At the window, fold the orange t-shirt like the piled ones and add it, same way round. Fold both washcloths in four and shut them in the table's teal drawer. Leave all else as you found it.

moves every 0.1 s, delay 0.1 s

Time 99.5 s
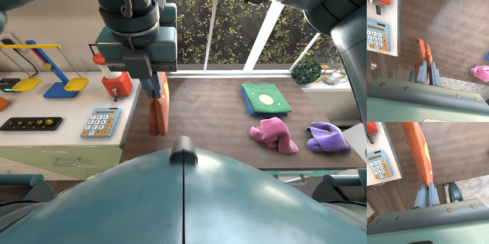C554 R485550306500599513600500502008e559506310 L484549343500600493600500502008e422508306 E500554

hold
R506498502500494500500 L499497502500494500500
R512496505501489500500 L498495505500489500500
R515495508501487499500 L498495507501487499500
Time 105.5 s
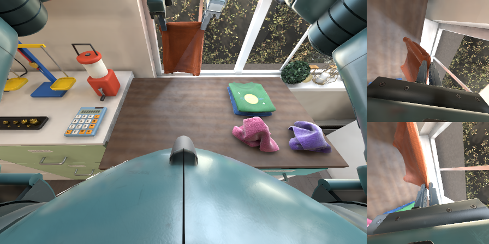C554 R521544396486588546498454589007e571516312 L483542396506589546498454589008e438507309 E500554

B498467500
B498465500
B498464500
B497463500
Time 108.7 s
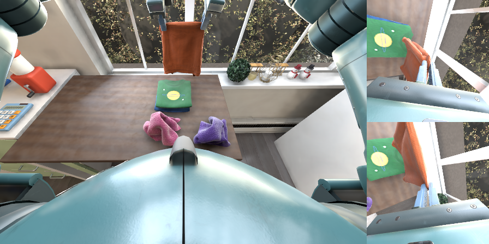C554 R521544396486588546498454589007e571516312 L483542395506589546498454589008e438506309 E500554

hold
hold
hold
hold
hold
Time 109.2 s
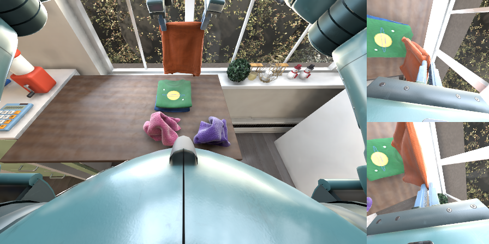C554 R521544396486588546498454589007e571516312 L483542395506589546498454589008e438506309 E500554

hold
hold
R490502511506500500500 L490502511506500500500
R481504522512500500500 L481505522512500500500
R477507526514500500500 L477508525514500500500
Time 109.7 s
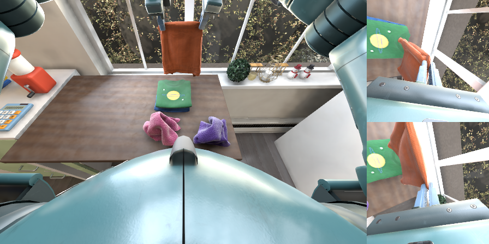C554 R518544400486585551498449586007e569516312 L481543399506586551498449586008e436507309 E500554

R480508524513500500500 L480509523513500500500
R484510520512500500500 L484509520512500500500
R486510517511500501500 L486510517510500500500
R490511513508500501500 L490511513508500500500
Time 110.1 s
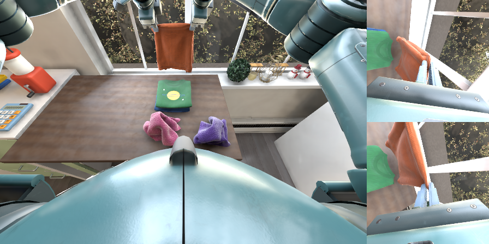C554 R509548410485573567498432574007e563521314 L472547409506574567498433574008e428511309 E500554

R494512510506501500500 L494512510507500500500
R498514507505501500500 L497515506505500500500
R499518504504500500500 L498518504504500500500
R501520503503500500500 L500521503503500500500
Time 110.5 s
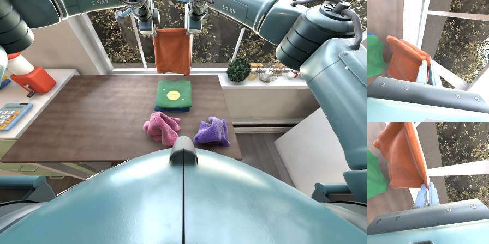C554 R507555413486568572499427568007e562525315 L470554412506568573498427568007e425514309 E500554

R500522503503500500500 L500521503503500500500
R501520502 L500519502
R501517500501500500500 L500517500
R501512495500500500500 L500511495
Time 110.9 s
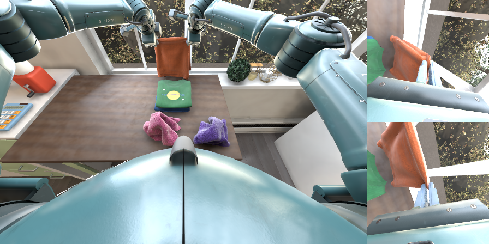C554 R507562414485566574499425566007e563528315 L470561413506566575499425566007e425517310 E500554

R500508490498500500500 L499508489498500500500
R500505483496500500500 L500505482496500500500
R501505477495500500500 L500505477495500500500e489491494
R501504474495500500500 L500505475495500500500
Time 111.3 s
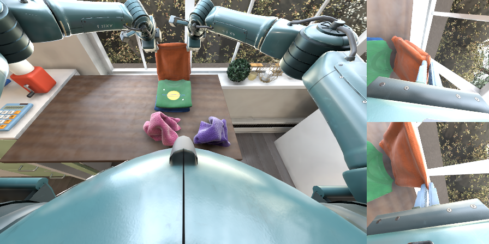C554 R507566407485569571499428570007e569529314 L470565406506570572499428570007e421516309 E500554

R500505474494500500500 L500505475495499500500
R500507477494500499500 L500507477495499500500
R501509479495500499500 L500509478495500500500
R501510479495500500500 L500510479494500500500
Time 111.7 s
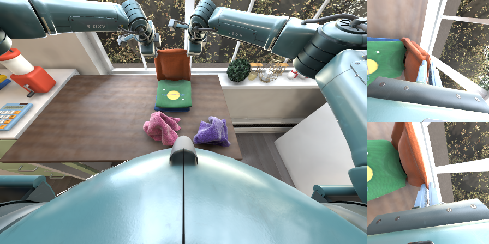C554 R508569397486574565498434575007e575528313 L470568396505575566498434575007e416514306 E500554

R500510480495500500500 L500509481495500500500
R500506488 L500506488497500500500
hold
R501501500499500500500
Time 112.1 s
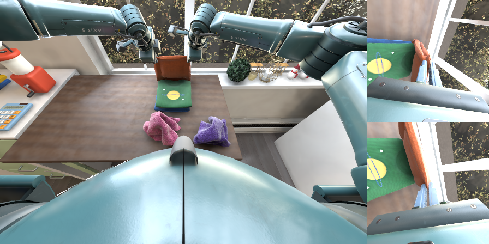C554 R508572391486577562498437578007e577529313 L470571391505578563498437578008e414514305 E500554

L501500500
R500500500
hold
hold
hold
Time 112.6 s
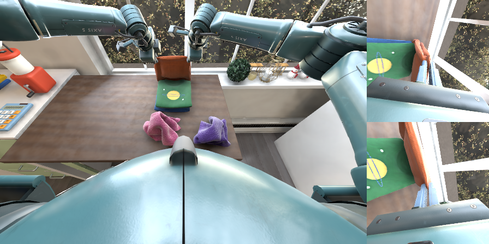C554 R508572391486578561498438578007e577529313 L470571390505578562498437578007e414514305 E500554

R500500499 L500501498
R500505491498500500500 L500505491498500500500
R501510483496500500500 L500510484496500500500
R501513480495500500500 L500512480495500500500e495498497
R501513480495500500500 L500513479495500500500e495498497
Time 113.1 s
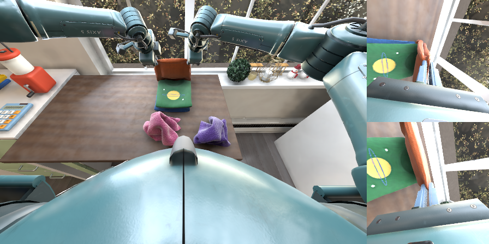C554 R508575387486580559498441580007e580530312 L471574386506580560498440580008e412514304 E500554

R501514480495500500500 L500514480495500500500e494500497
R501516480495500500500 L500516480495500500500
R500517480495500500500 L501517479495500500500
R501517480496500499500 L501517480495500500500
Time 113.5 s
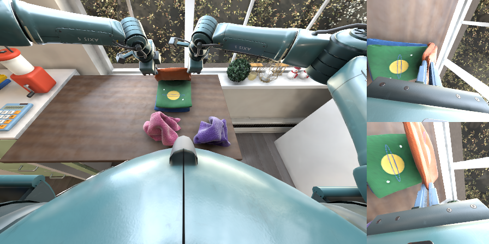C554 R508581378486584553499446584007e583532312 L471580377506584554499446584008e410514303 E500554

R501518480496500499500 L500517480495500500500
R500518481495500500500 L500517481496500500500
R500517482496500500500 L500517482496500500500
R501515484497500500500 L500516483496500500500
